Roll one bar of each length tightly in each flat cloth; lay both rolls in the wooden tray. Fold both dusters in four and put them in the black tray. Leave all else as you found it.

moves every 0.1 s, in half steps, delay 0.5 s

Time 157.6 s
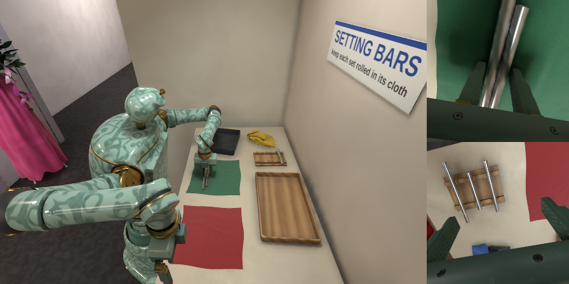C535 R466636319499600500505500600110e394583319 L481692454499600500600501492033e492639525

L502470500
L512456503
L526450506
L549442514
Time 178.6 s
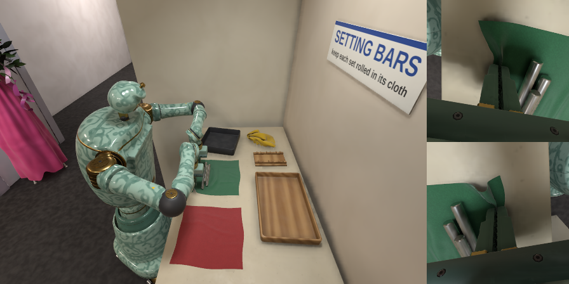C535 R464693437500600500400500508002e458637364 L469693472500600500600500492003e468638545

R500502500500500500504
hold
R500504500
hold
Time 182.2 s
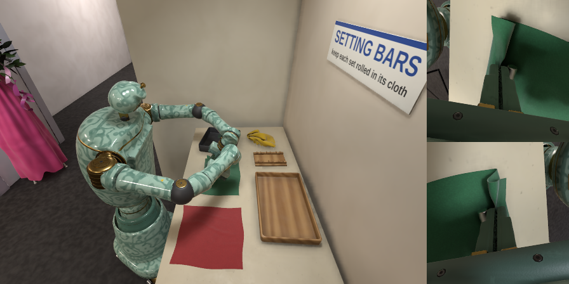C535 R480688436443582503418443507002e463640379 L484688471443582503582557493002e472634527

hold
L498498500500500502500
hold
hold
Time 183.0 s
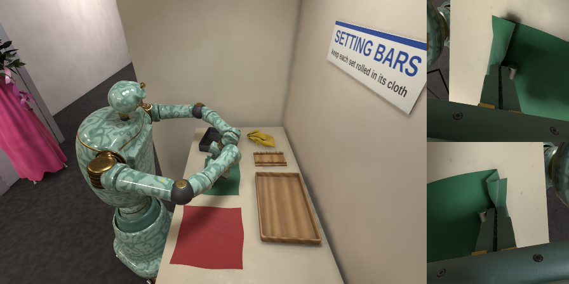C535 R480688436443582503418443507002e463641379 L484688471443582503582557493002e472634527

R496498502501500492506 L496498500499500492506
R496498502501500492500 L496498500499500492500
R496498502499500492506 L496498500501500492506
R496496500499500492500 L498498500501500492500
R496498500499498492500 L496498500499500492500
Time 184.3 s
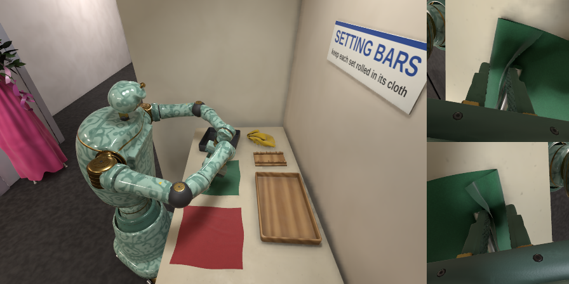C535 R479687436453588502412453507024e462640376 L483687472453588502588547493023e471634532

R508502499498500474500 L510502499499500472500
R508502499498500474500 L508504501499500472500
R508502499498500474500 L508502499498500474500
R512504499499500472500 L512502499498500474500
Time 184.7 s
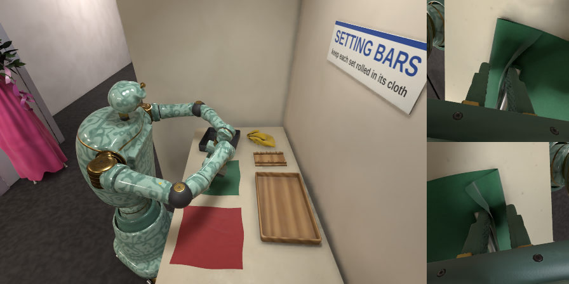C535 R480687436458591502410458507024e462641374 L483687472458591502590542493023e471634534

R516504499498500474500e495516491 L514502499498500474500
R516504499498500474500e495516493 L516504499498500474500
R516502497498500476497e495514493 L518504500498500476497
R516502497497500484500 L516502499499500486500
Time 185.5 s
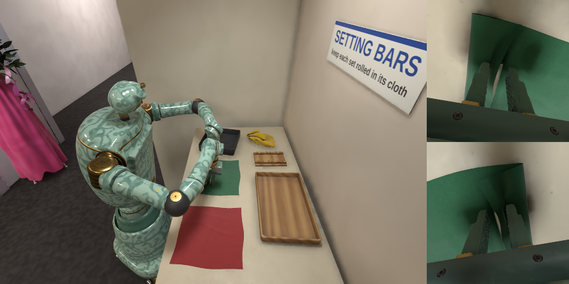C535 R485689436496600500400496508022e459645369 L489689471496600500600504492022e470633540

R516498499 L516498499
R510500501 L510500501
L502500500
hold
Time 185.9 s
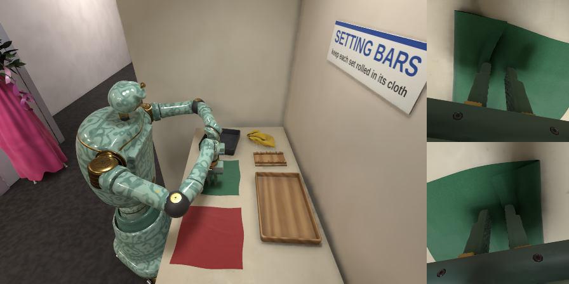C535 R489689436500600499400500508021e460645370 L493689471500600500600500492020e470633539

hold
R487486513500500500494 L485486491500500498494
R472474526 L470474481
R458476522500500500494 L453476486500500500495
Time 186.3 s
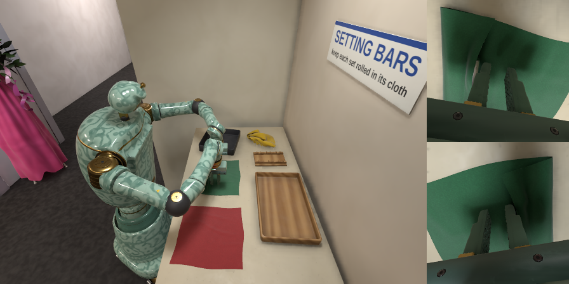C535 R492690435500600499400500508021e460645371 L496689471499600500600501492020e470633539

R449492511500500500495 L446490497
R445504505500500500496 L445504503500500500497
R447510503500500502497 L449510503
R466514501 L464514503500500502497
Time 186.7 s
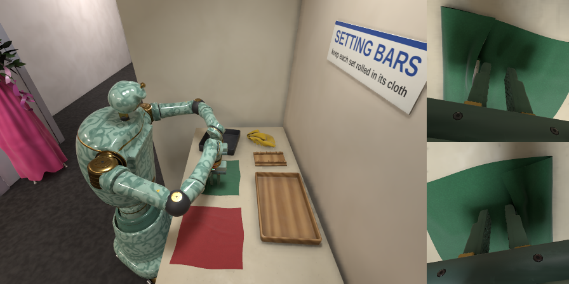C535 R491689436500600499400500508018e460645371 L495689470500600500600500492015e470632538

R484516501500500500497 L484516501
L496512500
L498504500500500500500
L498498500
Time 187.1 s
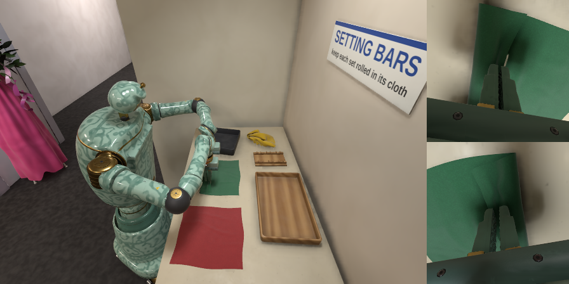C535 R480687439501600499400501508003e460642370 L483687469501600500600499492002e470632540

hold
R500500500
R500502500 L500500500
L500502500
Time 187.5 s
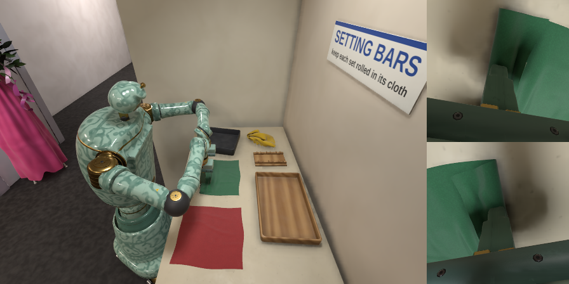C535 R477689439501600499400501508000e460643369 L480689469500600500600500492000e470634540

R498502500
R498504500 L498502500
L498502500
R500504500 L500504500
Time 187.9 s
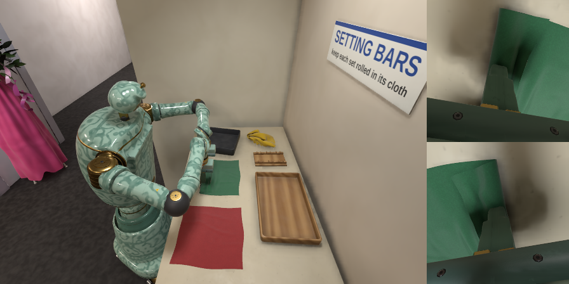C535 R477689439501600499400501508000e460643369 L480689469500600500600500492000e470634540

R504504500 L504504500
R506504499 L506504499
R508502499 L508502499
R510502499 L508502499
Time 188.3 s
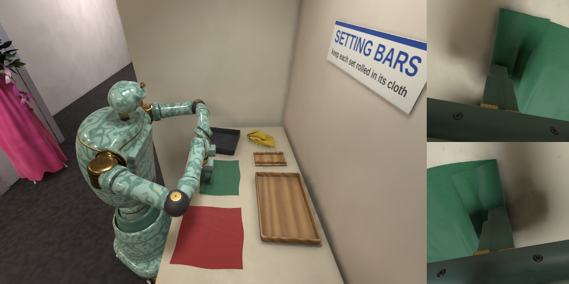C535 R476690439501600500400501508000e459644369 L480690469500600500600500492000e470634540

R510502499 L510502499
R508502499 L510502499
R508502499 L508502501
R510502499 L508502501
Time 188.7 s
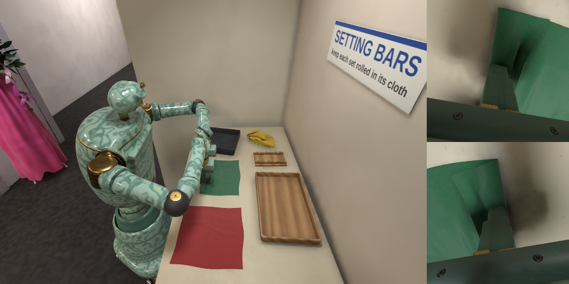C535 R477690439501600500400501508000e460644369 L481690469500600500600500492000e470634540

R510502499 L510502499
R510504499 L510502499
R508502499 L510502499
R508502499 L510502501
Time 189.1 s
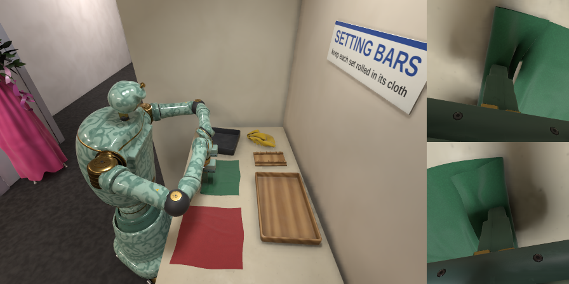C535 R480690439500600500400501508000e460644370 L483690468500600500600500492000e470634540

R510502499 L510502501
R510502499 L508502501
R508504499 L508502499
R508504499 L508502499
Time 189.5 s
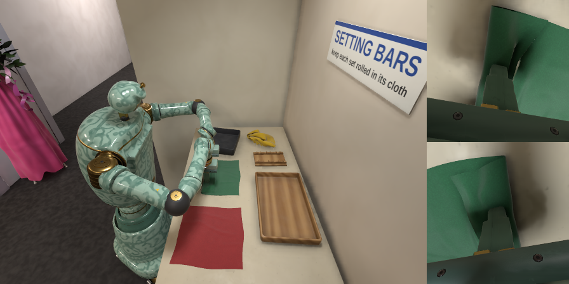C535 R481690439500600500400501508000e460644370 L485690468500600499600500492000e470634539

L506502501
hold
R500502500
hold
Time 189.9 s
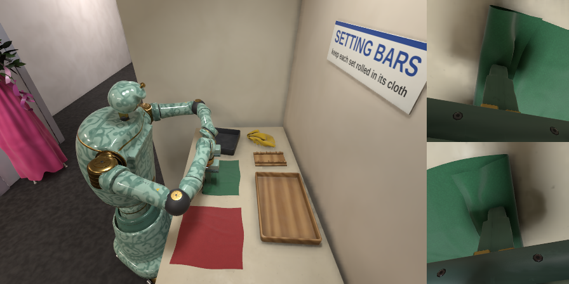C535 R484690439501600500400501508000e460644371 L487690468500600499600500492000e470634539

hold
R504504498 L504502500
R506502499 L508502501
R508502499 L508504499
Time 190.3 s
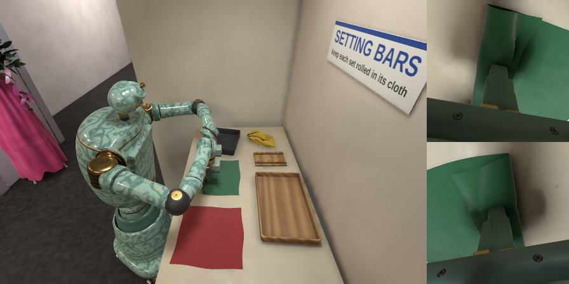C535 R484690439501600500400501508000e460644371 L488690468500600499600500492000e470634538

R510504499 L508504499
R510504499 L508504501
R510502499 L510502501
R510502499 L510502499
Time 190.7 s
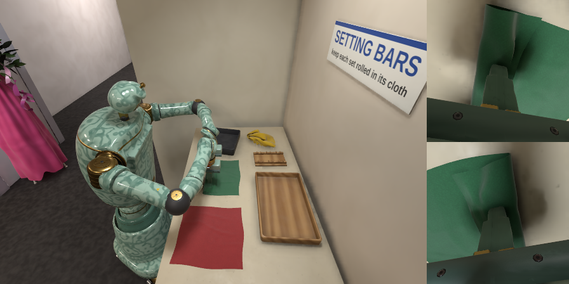C535 R485690439501600500400501508000e460644371 L488690468500600499600500492000e470634538

R508504499 L508504499
hold
hold
hold
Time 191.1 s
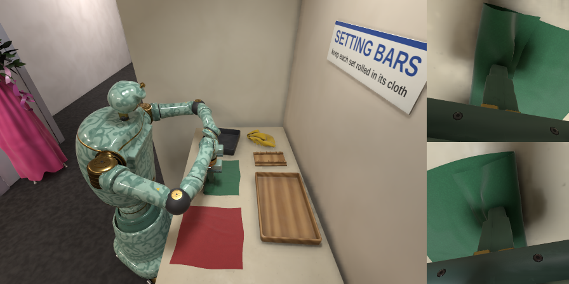C535 R487690439501600500400501508000e460644372 L491689468500600499600500492000e470633537

hold
hold
hold
hold
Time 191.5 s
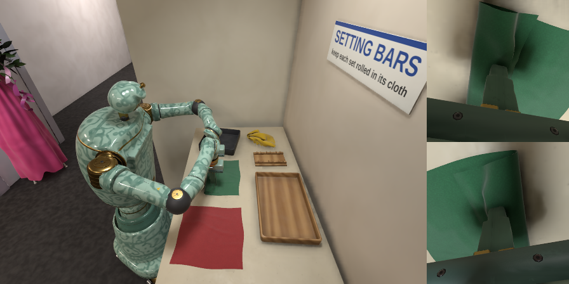C535 R488690439501600500400501508000e460644372 L492690468500600500600500492000e471633537

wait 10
R494502499 L494502501
R490502501 L490502503
R486504501 L486504503
R486502501 L486504501
R486504501 L486502501
R488504501 L486502503
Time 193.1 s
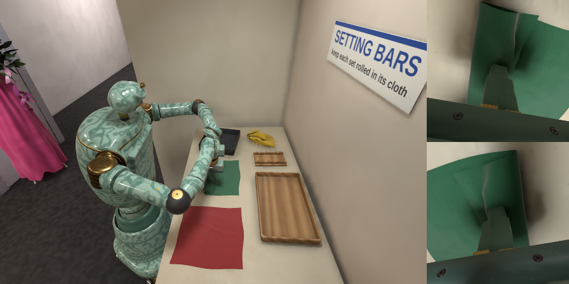C535 R488690439501600500400501508000e460644372 L492690468500600500600500492000e471633537

R486502501 L486504503
R486504501 L486502503
R486504501 L486502503
R502496500500500500500 L506500499500500500500
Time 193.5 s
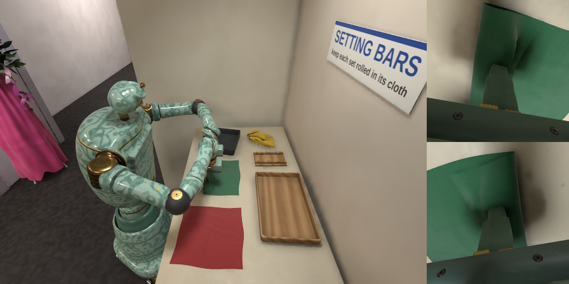C535 R486690439501600500400501508000e460644371 L490689468500600499600499492000e470634538

hold
hold
hold
hold
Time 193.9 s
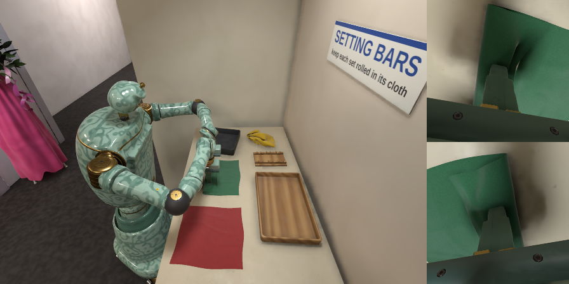C535 R484690439501600500400501508000e460644371 L487690468500600499600500492000e470634539

R498498500 L498498500
R498488500 L498488500
R504478500500500500510 L504476500500500500510
R524474496500500502508 L526474502502500500508
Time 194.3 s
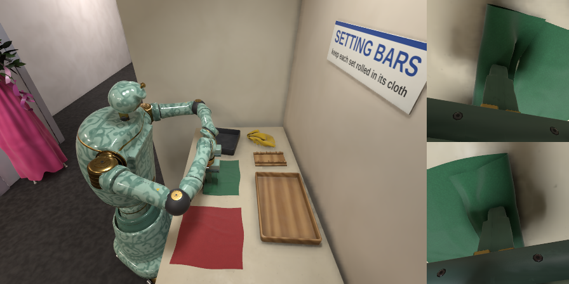C535 R484689439501600500400501508000e460643371 L487690468500600499600500492000e470634539

R547476490500498502506 L550476504502500500515
R566480484 L570482504
R576484483500500500518 L580486503500500500512
R580488483 L584488504
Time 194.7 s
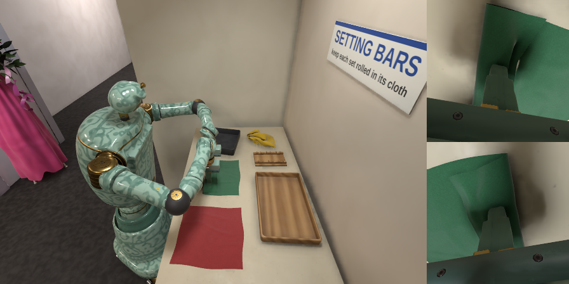C535 R484689439501600500400501508000e460643370 L487689468500600499600500492000e470633539

R582494485 L586494504
R581508489 L584508502
R573520493 L578520499
R545518494e503520528 L549516496
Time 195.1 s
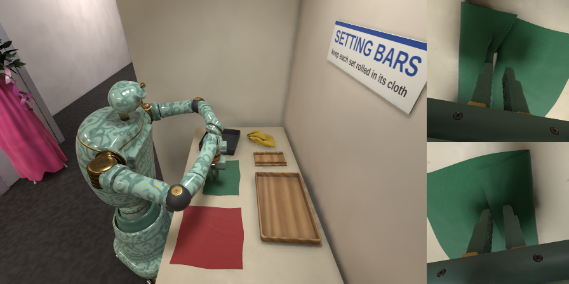C535 R493684437500600500400500507016e461639373 L497684469500600500600500492015e471629536

R516506497500500496500 L516506497
hold
hold
R500510500 L500510500
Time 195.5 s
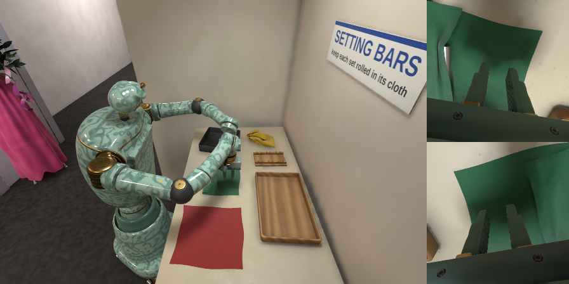C535 R510683435499600500400499507024e464639380 L515683470499600500600501492024e472628528

R500520500500500500497 L502518498
R500524500 L500522498
R500522500 L500520500500500500497
R500522500 L500522502
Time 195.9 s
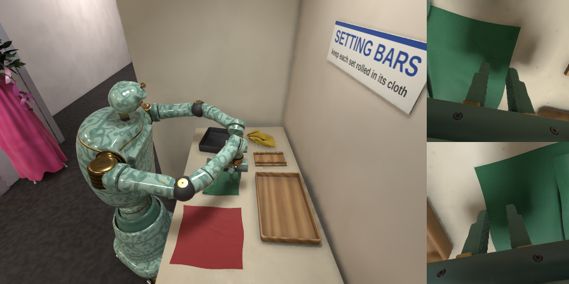C535 R516685434500600500400500507024e464641384 L521685469500600500600500492024e473629523

R498520500 L500520500
R500512500 L500512500
hold
hold
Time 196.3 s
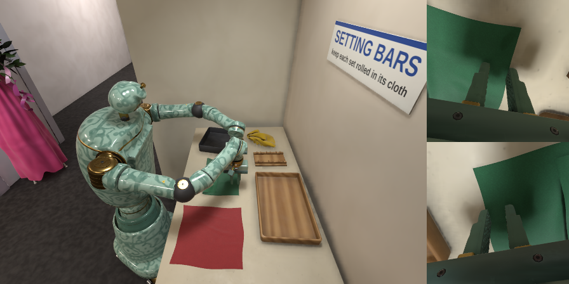C535 R516688434500600500400500507021e464644384 L521688469500600500600500492024e473631522

hold
hold
hold
R498500500 L498500500
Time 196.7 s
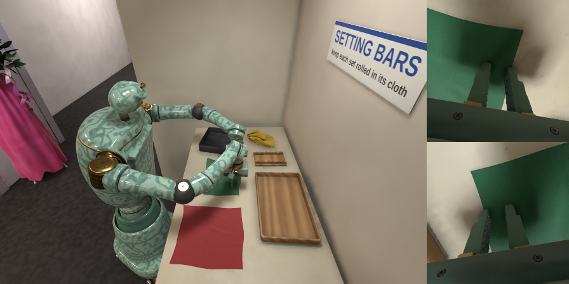C535 R517693434500600500400500507021e464646384 L521692469500600500600500492021e473633522

R498502500 L498502500
R498504500 L498504500
R498504500 L500504500
R498504500 L498506500
R500506500
R498506500500500500495 L498506500500500500495
L498504502
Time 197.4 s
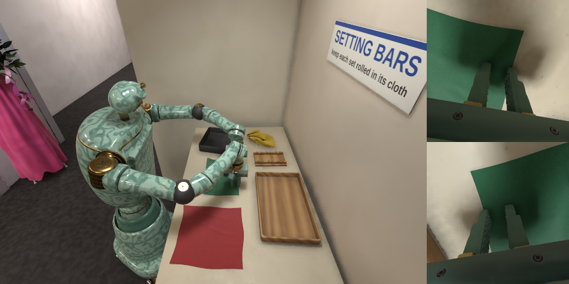C535 R516693434500600500400500507021e464646384 L521693469500600500600500492021e473633522

R496506500500500502497 L496504502500500502494
R494506501 L494506501
R494506501500500500496 L492504499500500500497
R494504499
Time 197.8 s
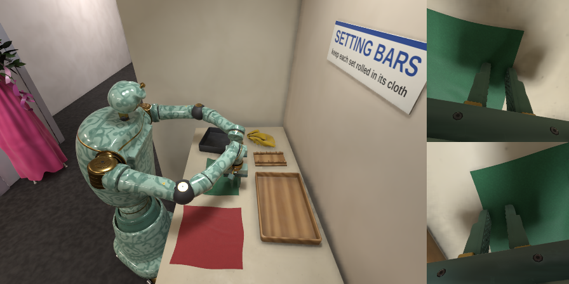C535 R516693434501600500400501507019e463647384 L521693469500600500600500492021e473633522

R494504499500500502497 L494504499500500502497
R494504499 L494504501
R494506499 L494506501
L494504501
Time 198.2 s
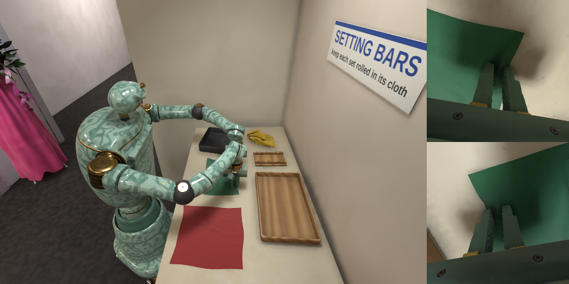C535 R516693434500600500400500507010e463647384 L521693469500600500600500492010e473634523

R496504498498500500497 L494504501500500500497
R496504498
L496506500
hold
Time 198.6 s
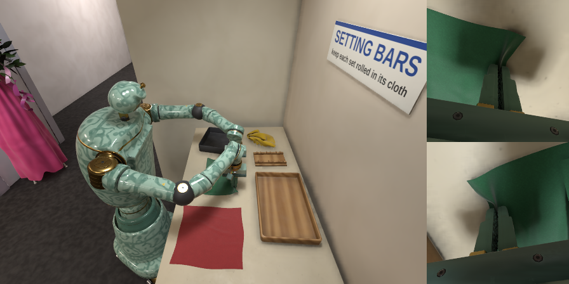C535 R515693434500600500400500507004e463647383 L520693469500600500600500492003e472634524

hold
R498506500500500502504 L498504500500500502504
hold
hold
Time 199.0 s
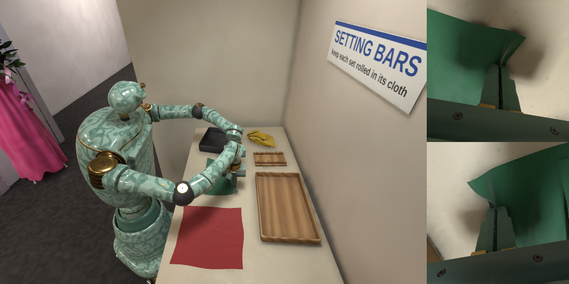C535 R514693434501600500400501507002e463647383 L519693469501600500600499492002e472634525

L498506500
hold
hold
hold
R498502498 L498504500
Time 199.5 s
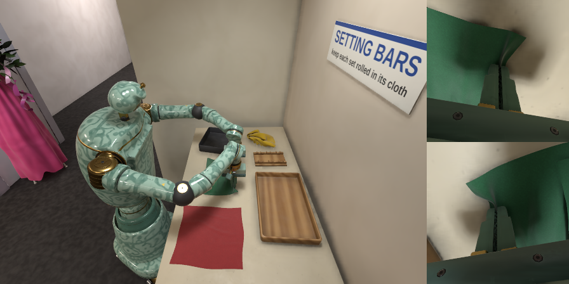C535 R514693434501600500400501507002e463647383 L519693469500600500600499493002e472634524

R496492498 L494492501
R494478499500502502500 L490478501500502502500
R490466499500502502500 L488466501502502504500
R488464501500502504500 L488464501
R488466499499500506500 L488466501502500504500
R488468501501500506500 L488468503499500506500
R486468501501500506500 L484468503499500508500
R484470501499500506500 L484468501501500506500
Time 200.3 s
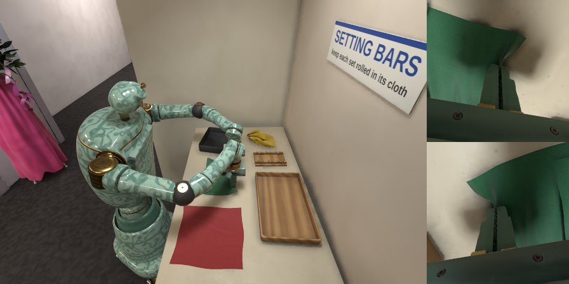C535 R513689434499600500400499508002e463644382 L518689470499600500600501492002e472631525

R482470500499500506500 L482468500502500504500
R480470502 L480470502502500504500
R480472502500500504500 L478470502500500504500
R478474502500500504500 L478472502500500504500
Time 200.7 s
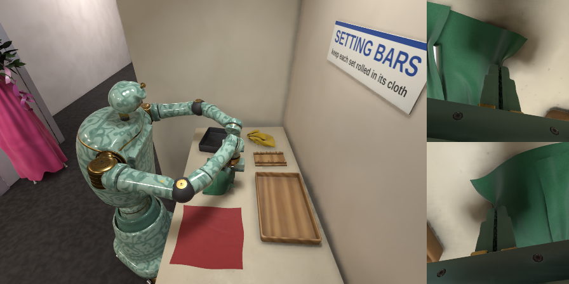C535 R511684434496600501400496508002e464641381 L516683470496600500600504492002e472628526

R478474502502500504500 L478474502
R476474502 L476474502
R476474502 L474474502
R474476502 L474476502
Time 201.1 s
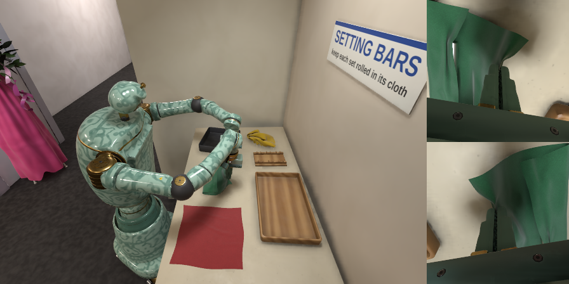C535 R507677434493600500401493508002e464635380 L511676470492600501599508492002e472623527

R474478502 L474478502
R474480502498500498500 L472478503
R474480502 L472480503500500498500
R472480503500500498500 L472480503
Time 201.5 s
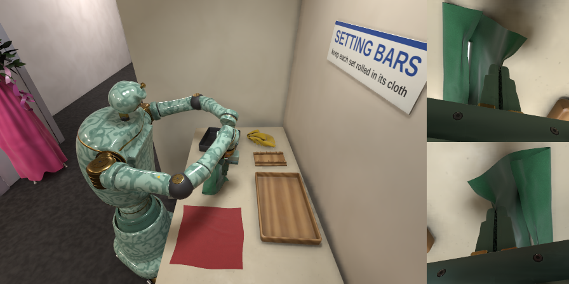C535 R502672435491600501401491508002e464631377 L506671470492600501599508492002e471620530

R470482503500500498500 L470482501500500498500
R470482501500500498500 L470482501500500498500
R470484501500500496500 L470484501500500496500
R470486503498500496500 L468486503500500496500
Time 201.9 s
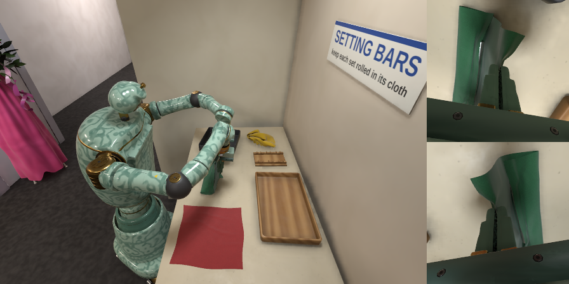C535 R497668435493600500401493508002e463628375 L502667471492600501599508492002e471618532

R470486503498500496500 L468488503500500496500
R470488503500500496500 L468488503500500496500
R470488501500500496500 L468488501500500496500
R472488501500500496500e495498490 L470488501498500496500
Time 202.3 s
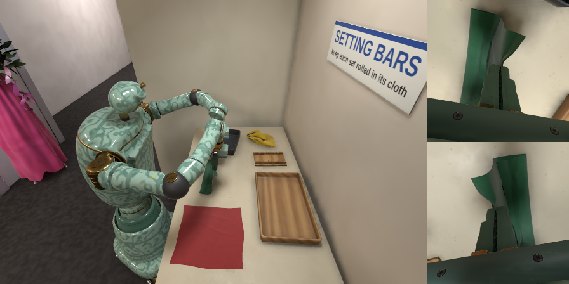C535 R491664435494600500401494508002e462625372 L496663471494600500600506492002e470617536

R480492502e498500496 L482492502
R492498501
hold
L498498500
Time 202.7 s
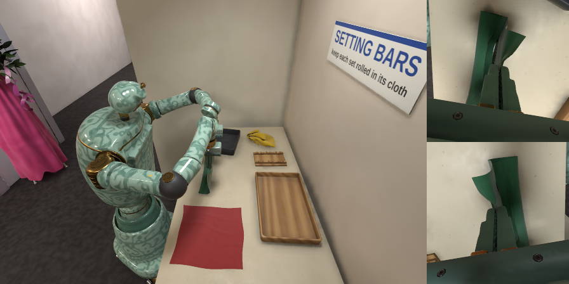C535 R484662436499600500400499509002e460621369 L488661471498600501600502492002e468615540

hold
hold
L500500500
hold
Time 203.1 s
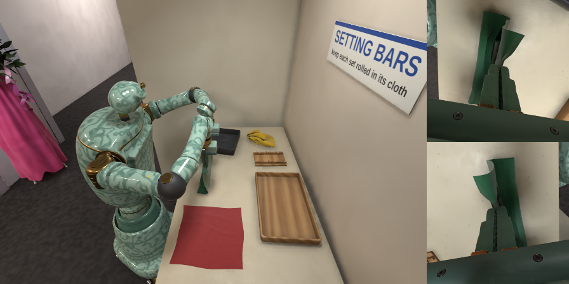C535 R482661436500600500400500508002e460621368 L486660472499600500600501492002e468615541

hold
hold
hold
hold
